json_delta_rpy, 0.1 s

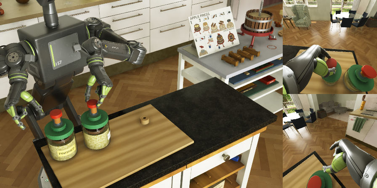R 459 -380 233, 62 17 -77, 26 -97 0, 46, tips 15 5 124, 15 88 125, 7 43 74, -10 40 66, -22 39 60. L 507 -155 214, 9 -58 -81, -99 -14 0, 24, tips 16 -20 124, 14 -72 126, 6 -45 62, -10 -43 56, -22 -42 51. Base. Camera 1318 -705 888, -59 59 -56, 71 70 -2

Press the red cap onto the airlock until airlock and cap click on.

{"left": {"grip": 0.26, "thumb": {"thumb_x": -0.1, "thumb_y": 4.2, "thumb_z": 0.5}, "index": {"index_x": -0.5, "index_y": -4.2, "index_z": 0.6}}}
